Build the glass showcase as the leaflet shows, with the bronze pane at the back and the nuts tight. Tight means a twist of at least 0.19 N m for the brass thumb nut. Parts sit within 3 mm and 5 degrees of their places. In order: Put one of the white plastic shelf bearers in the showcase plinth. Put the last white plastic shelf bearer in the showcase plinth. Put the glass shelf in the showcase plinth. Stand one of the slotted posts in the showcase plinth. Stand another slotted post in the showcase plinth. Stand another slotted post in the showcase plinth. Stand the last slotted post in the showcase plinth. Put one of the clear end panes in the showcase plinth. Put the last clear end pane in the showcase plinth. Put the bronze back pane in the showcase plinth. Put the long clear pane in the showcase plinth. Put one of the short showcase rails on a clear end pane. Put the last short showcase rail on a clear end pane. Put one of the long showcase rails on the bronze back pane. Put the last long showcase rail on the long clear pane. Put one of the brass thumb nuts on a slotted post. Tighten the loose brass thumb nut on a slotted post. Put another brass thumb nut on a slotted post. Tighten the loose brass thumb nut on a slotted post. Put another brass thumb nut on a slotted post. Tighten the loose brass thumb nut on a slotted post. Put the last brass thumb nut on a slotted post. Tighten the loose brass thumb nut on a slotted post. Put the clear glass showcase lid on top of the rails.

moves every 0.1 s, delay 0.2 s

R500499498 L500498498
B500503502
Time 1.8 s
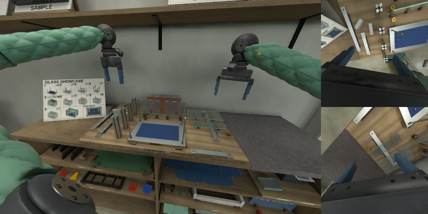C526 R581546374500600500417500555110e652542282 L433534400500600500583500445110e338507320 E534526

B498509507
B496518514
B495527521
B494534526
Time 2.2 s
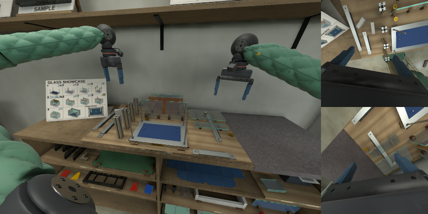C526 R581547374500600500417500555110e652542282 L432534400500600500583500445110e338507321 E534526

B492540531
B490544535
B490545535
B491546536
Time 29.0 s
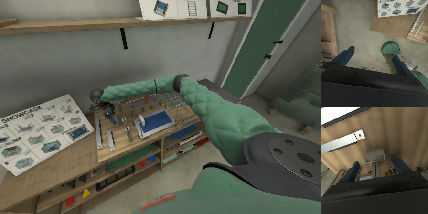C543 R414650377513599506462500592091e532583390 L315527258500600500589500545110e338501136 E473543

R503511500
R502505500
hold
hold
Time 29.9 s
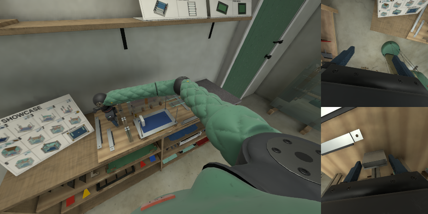C543 R415657377513599505462500592068e533587389 L315527258500600500589500545110e338501136 E473543

R501499499500500500490
R501499499500500500490
hold
hold
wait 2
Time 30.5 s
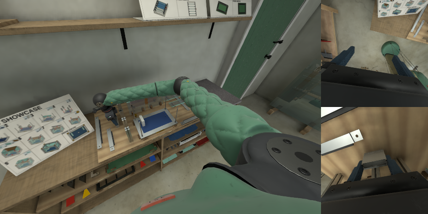C543 R415657377513599506462500592064e533587389 L315527258500600500589500545110e338501136 E473543

R501492500
R501482500
R502467500
R502455499
R502447499
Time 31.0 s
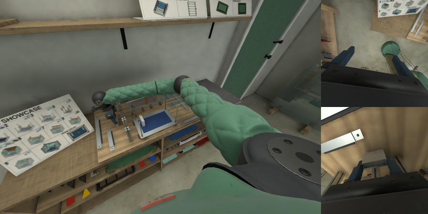C543 R415652377513599505462500592064e533585389 L315527258500600500589500545110e338501136 E473543

R502443499
R504441501
R509444501
R521450504e513462506
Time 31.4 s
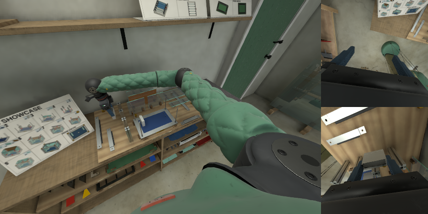C543 R415629377513599506462500592064e534575392 L315527258500600500589500545110e338501136 E473543

R533458507500499500500e524459506
R545472510e537474504
R554486511500499500500
R557497513499498500500
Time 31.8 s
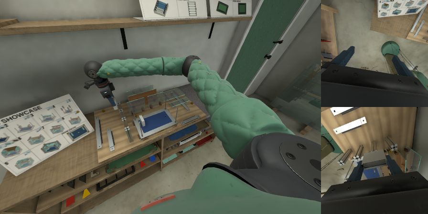C543 R425609380512599506461499592064e542559394 L315527258500600500589500545110e338501136 E473543

R556502513
R556504513500499499500
R555504512500499499500
R555504511500499499500
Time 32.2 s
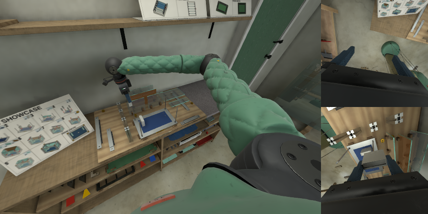C543 R449609385512599506459500591064e565557394 L315527258500600500589500545110e337501136 E473543

R556504512500498500500e551500487
R556504512e549497485
R557504512500499500500
R555505512
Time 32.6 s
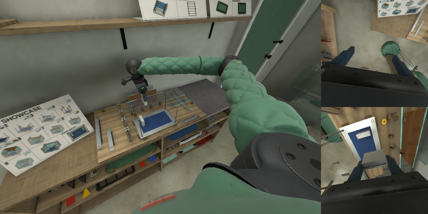C543 R473611391512599506456500590064e590557389 L314527258500600500589500545110e337501136 E473543

R554508513500499500500
R548521511500498499500
R540533508e529509483
R525544505e515512490
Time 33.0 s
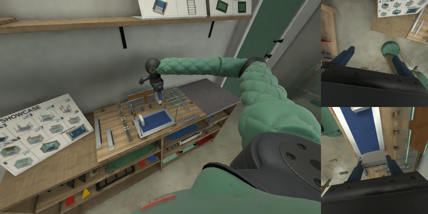C543 R496614397512599506455500589064e613556380 L314526258500600500589500545110e336500137 E473543

R511551502e503516497
R504553500
R501545500
R501532499e496520500
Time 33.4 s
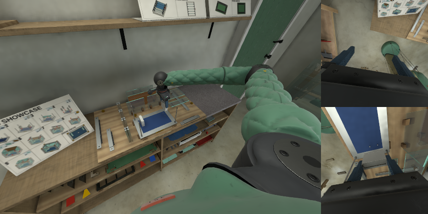C543 R505636399513599506454500589064e621563374 L314527258500600500589500545110e336501137 E473543

R502520499
R502508499
hold
hold
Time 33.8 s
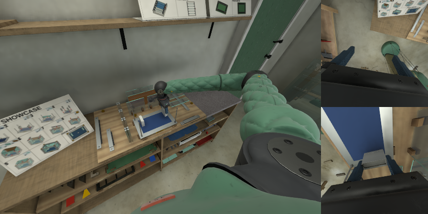C543 R505649398513599506454500589064e620571373 L314527258500600500589500545110e336501136 E473543

hold
hold
hold
R502499500
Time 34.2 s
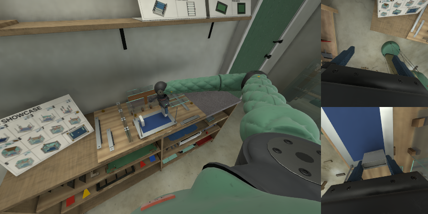C543 R505649399513599507454500589064e620571374 L314528258500600500589500545110e336501137 E473543

R501501500500500501500
R501502500
R501502499
hold
hold
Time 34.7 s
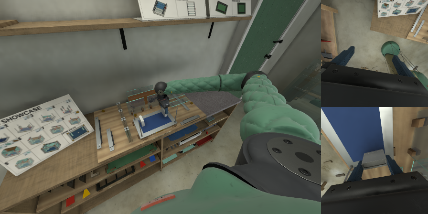C543 R505650399512599507454500589064e620571374 L314527258500600500589500545110e336501137 E473543

hold
R502500500
hold
hold
R501500500
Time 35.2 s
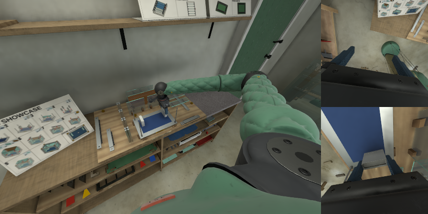C543 R505650399512599507454500589064e620571374 L314528258500600500589500545110e336501137 E473543

R501502500
R501504499
R501504499
R501502500
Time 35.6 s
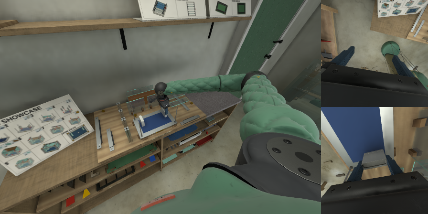C543 R505651399512599506454500589064e620572374 L314528258500600500589500545110e336501137 E473543

hold
hold
hold
hold
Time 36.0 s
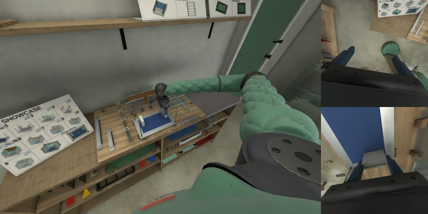C543 R505652399512599506454500589064e620572374 L314527258500600500589500545110e336501137 E473543

R501500500500500500519
hold
hold
hold
hold
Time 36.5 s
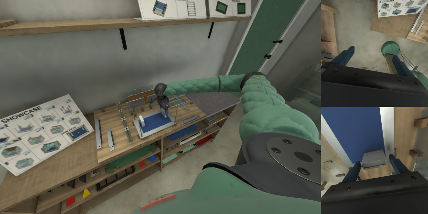C543 R505653399512599506454500589082e620572374 L314528258500600500589500545110e336501137 E473543

hold
R502492499
R502483499
R501469500
R501458500
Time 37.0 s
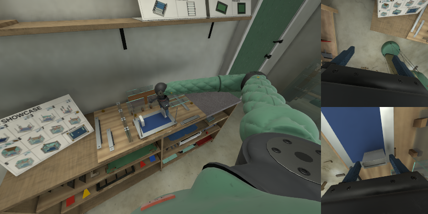C543 R505650399512599506454500589083e620572374 L314527258500600500589500545110e336501137 E473543

R502448499e501482502
R502443500e502479502
R505441505e502480501
R510450510e504484499
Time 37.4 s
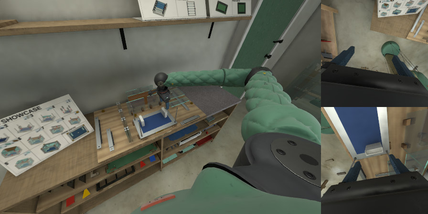C543 R505631399512599507454500589083e622566373 L314527258500600500589500545110e336501136 E473543

R521477523499500502500e511492493
R531505536498500504500e517499488
R534522541498500504500
R535526541498500504500
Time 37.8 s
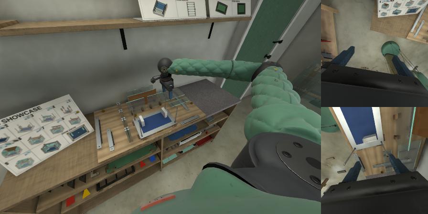C543 R511616407510599506454500589083e627559372 L314528258500600500589500545110e336501137 E473543

R533527539498500504500
R533528539499500504500
R531529538499500503500
R529531534499500503500
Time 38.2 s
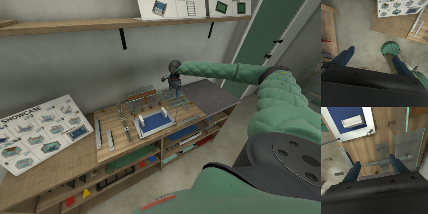C543 R525628425504600502454500589083e634561365 L314527258500600500589500545110e336501137 E473543

R522537527
R514539516500500502500e494509504
R506531507
R503518502
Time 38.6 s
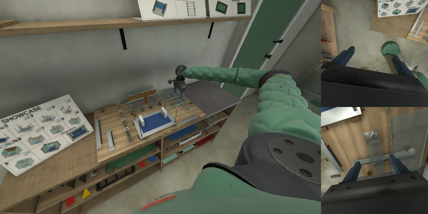C543 R536643438500600500454500589083e636565363 L314527258500600500589500545110e336501137 E473543

R501507499
R501501498
hold
hold
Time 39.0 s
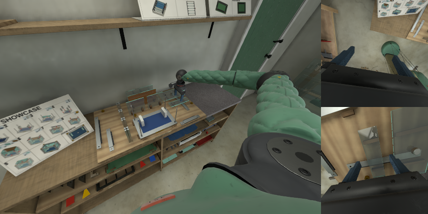C543 R537650439499600500454500589083e635566364 L314527258500600500589500545110e336501136 E473543

hold
R500499500
R499499500
hold
R500499499
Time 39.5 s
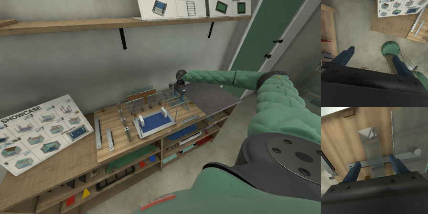C543 R537651439499600500454500589083e635566364 L314527258500600500589500545110e336501137 E473543

hold
hold
R501506498
R502515497
R502524497
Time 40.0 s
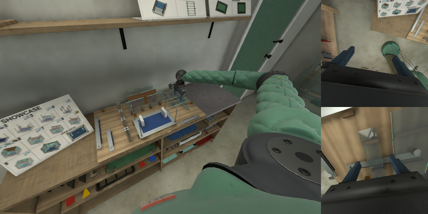C543 R536651439499600500454500589083e635567364 L314527258500600500589500545110e336501137 E473543

R501528499
R501523499
R500515499
R500507499
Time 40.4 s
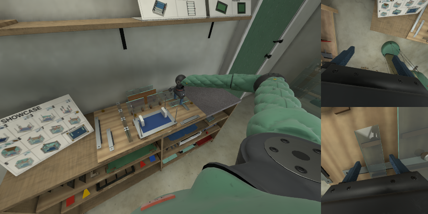C543 R537662439500600500454500589083e633570364 L314527258500600500589500545110e336501137 E473543

hold
hold
R501498499500500500460
R501499500500500500460
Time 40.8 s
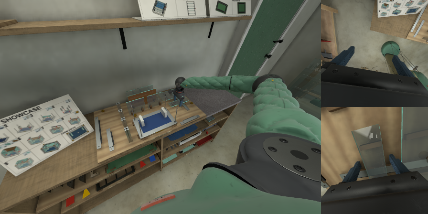C543 R537665438500600500454500589083e633571365 L314527258500600500589500545110e336501136 E473543

R501499500500500500460
R501499499500500500460
R501498499500500500460
R501498499500500500490
R500498499500500500490
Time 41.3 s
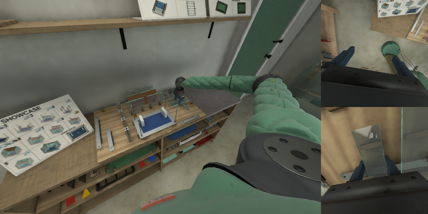C543 R537665438500600500454500589056e633571365 L314527258500600500589500545110e336501136 E473543

R500498499500500500490
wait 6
R501498499
hold
R501498499
R501498499
hold
R501497499
R501491499
R501482499
R500467499
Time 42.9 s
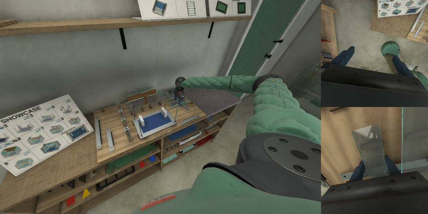C543 R537665438500600500454500589056e633571364 L314527258500600500589500545110e336501136 E473543

R500454499
R501445499e503483500
R501442499
R498441498
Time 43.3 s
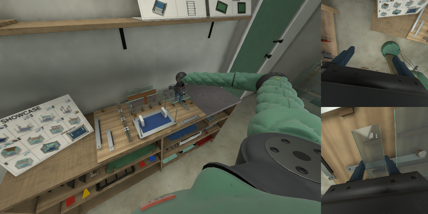C543 R537652438499600500454500589056e635568363 L314527258500600500589500545110e336501136 E473543

R496444495
R484454484
R472469474
R463484466e486497512
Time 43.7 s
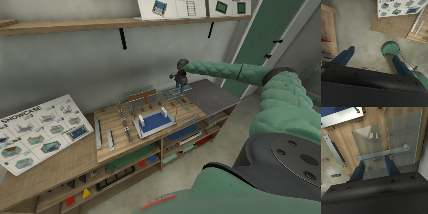C543 R536627437499600500454500589056e638561362 L314527258500600500589500545110e336501137 E473543

R460493462500500500500
R457497459
R459499460
R458499460
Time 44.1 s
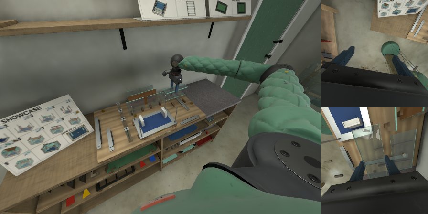C543 R521619424500600500454500589056e634559366 L314527258500600500589500545110e336501137 E473543

R458499461e473502519
R459499462
R459499461
R459502460
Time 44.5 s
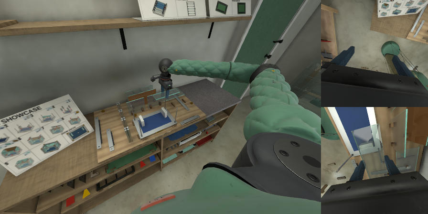C543 R502619407500600500454500589056e624561372 L314527258500600500589500545110e336501137 E473543

R463508464
R473525473
R484541483e478518508
R494548492
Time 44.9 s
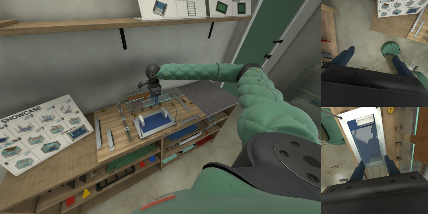C543 R485621390500600500454500589056e611564380 L314528258500600500589500545110e336501137 E473543

R500545498
R502534499
R502520500
R501508500
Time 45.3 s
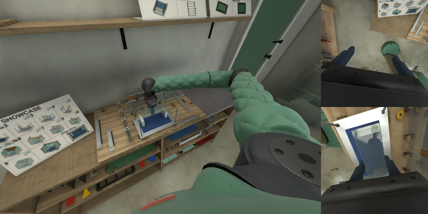C543 R480641386500600500454500589056e606572381 L314527258500600500589500545110e337501136 E473543

hold
R501498499
hold
hold
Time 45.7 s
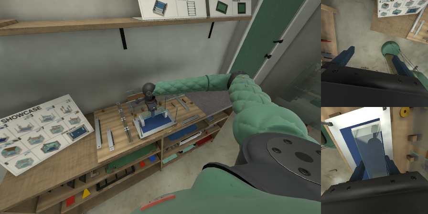C543 R480647386500600500454500589056e605575381 L314527258500600500589500545110e336501136 E473543

hold
R502499500
hold
hold
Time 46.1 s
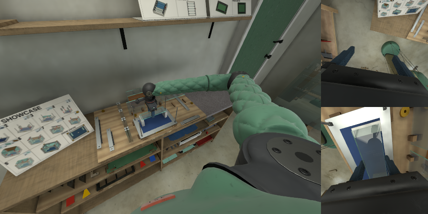C543 R480647386500600500454500589056e605575381 L314527258500600500589500545110e336501136 E473543

hold
R502500499
R502502500
R502503500
R501502499
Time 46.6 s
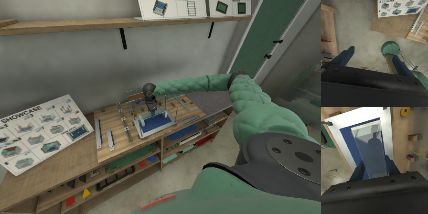C543 R480647386500600500454500589056e606575381 L314527258500600500589500545110e336501137 E473543

R501501499
hold
R502499499
R502499499
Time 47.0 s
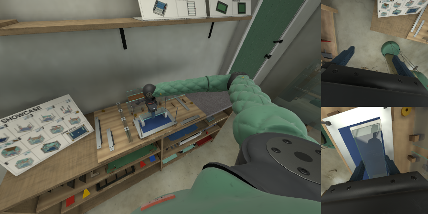C543 R480649386500600500454500589056e605576381 L314527258500600500589500545110e336501136 E473543

R502499500
hold
R501500500
R501501500
R501501499
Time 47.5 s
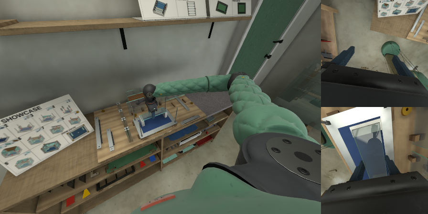C543 R480649386500600500454500589056e606576381 L314527258500600500589500545110e336501137 E473543

R501500499
hold
hold
R502500500500500500519
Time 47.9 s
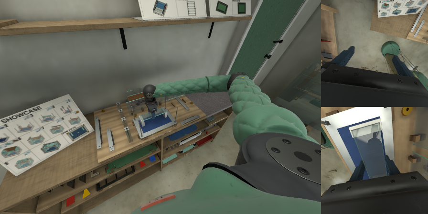C543 R480650386500600500454500589056e606576381 L314527258500600500589500545110e336501137 E473543

hold
hold
hold
hold
hold
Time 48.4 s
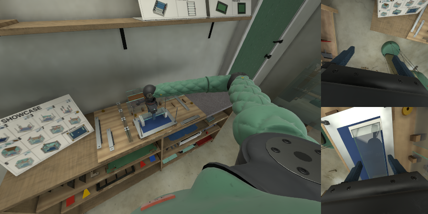C543 R480650386500600500454500589075e606576381 L314527258500600500589500545110e336501137 E473543

R501491499
R501482499
R500468498e496486504
R497456494500500500473
R490451486
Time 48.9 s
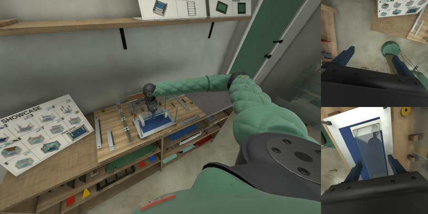C543 R480647386500600500454500589075e606575381 L314527258500600500589500545110e336501136 E473543

R483452476
R475462467
R468472458e458494516
R466485455e453498516
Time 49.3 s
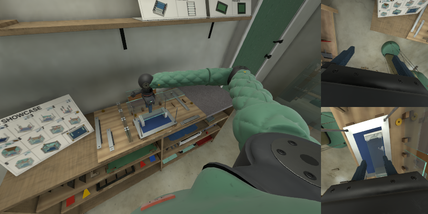C543 R476627380500600500454500589048e602568384 L314527258500600500589500545110e336501137 E473543

R465490454e450500515
R465493453
R466496453
R473511462
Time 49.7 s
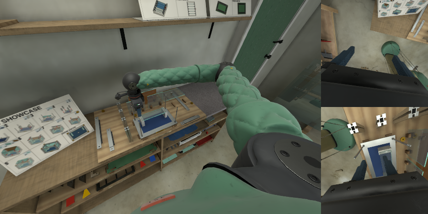C543 R461619361500600500454500589048e584566390 L314527258500600500589500545110e337501137 E473543

R481525474
R491525486
R499517496
R502509499
